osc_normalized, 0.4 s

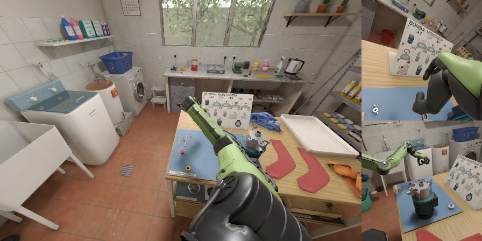R 480 -634 225, 0 -18 -98, 2 -98 18, 17, tips 17 24 106, 17 69 107, 6 44 74, -10 40 66. Base. Head -47 38. Camera 109 -63 733, 54 -57 -62, -73 -69 0

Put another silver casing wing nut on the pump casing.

[0.132, -0.001, -0.333, 0.065, 0.004, 0.171, 0.64, 0.000, 0.000, 0.000, 0.000, 0.000, 0.000, 0.000, 0.000, 0.000, 0.000, 0.000, 0.000, 0.000, 0.000, 0.000, 0.000, 0.000]
